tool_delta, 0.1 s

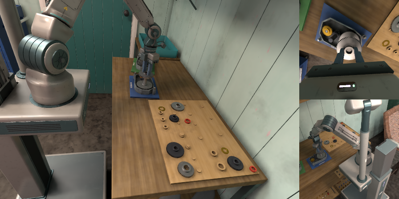R 46 429 842, 0 100 0, 65 0 -76, 31. Base. Camera 1341, 9 59 80, 99 -15 0

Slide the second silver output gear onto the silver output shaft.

R499500508500500500490 B500500500
